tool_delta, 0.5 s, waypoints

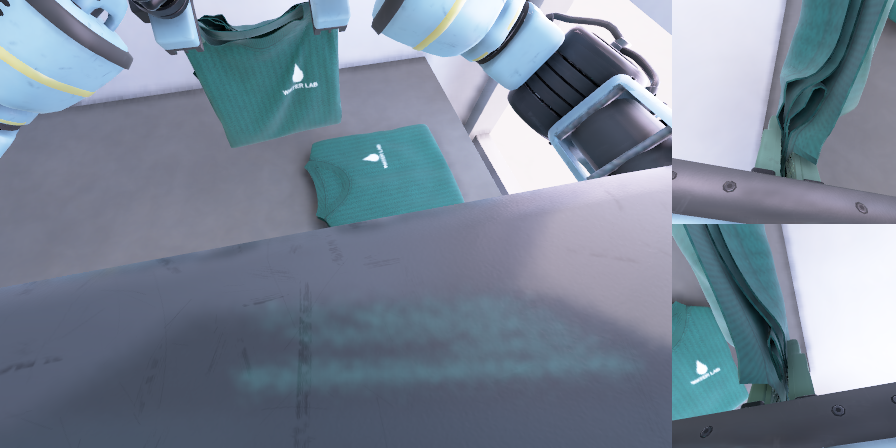R -29 280 530, -14 77 63, -16 -64 75, 9. L -226 284 490, -14 76 63, 15 65 -75, 7. Base. Head -12 63. Camera 1394, 0 89 45, 100 0 0

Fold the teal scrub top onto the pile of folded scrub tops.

R500500500500500500497 L500500500500500500498 B508488500
